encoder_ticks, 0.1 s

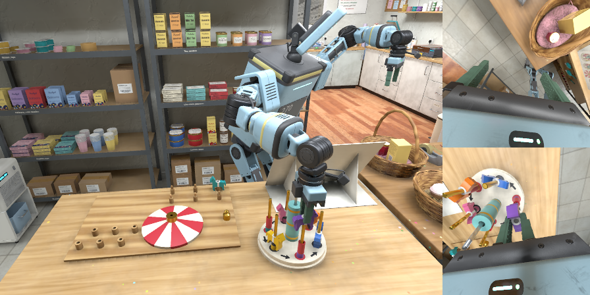R joints -52 116 65 61 -79 83 -54, 522 -595 187, -1 0 -100, 75 -66 0, 18. L joints 8 124 25 102 123 -89 24, 422 418 381, 0 0 -100, 0 -100 0, 110. Torso joints 439. Base. Camera 808 -1224 727, -63 64 -44, 72 69 -2
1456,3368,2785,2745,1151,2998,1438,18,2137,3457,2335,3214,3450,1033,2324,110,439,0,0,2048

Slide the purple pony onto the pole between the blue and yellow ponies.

1448,3369,2788,2744,1150,2994,1437,0,2136,3457,2334,3214,3450,1033,2324,110,439,0,0,2048
